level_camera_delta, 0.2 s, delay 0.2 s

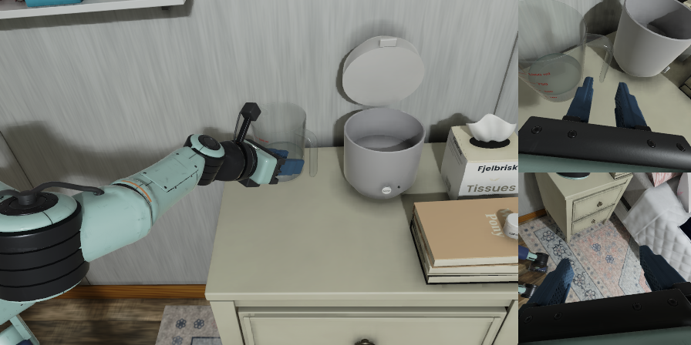R -386 249 30, 63 67 40, 76 -42 -49, 94. L 7 533 661, 63 53 56, 66 0 -75, 33. Camera 645, -6 64 76, 100 10 0

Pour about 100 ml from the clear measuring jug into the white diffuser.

R500500500 L509506506500498500500
